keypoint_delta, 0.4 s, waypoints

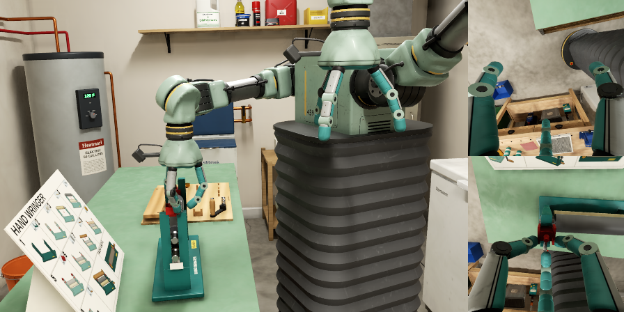R -127 316 920, -2 100 -1, 34 2 94, 26, tips 0 -23 147, 19 12 147, -15 9 145. L 182 113 700, 0 100 0, -37 0 93, 142, tips 0 82 147, 71 -41 147, -71 -41 147. Base. Camera 539, -1 22 97, 100 3 0

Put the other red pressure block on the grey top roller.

R500533500505501514494500486t500503498i497495498m500499499 L500500500500500500500500500 B500500500
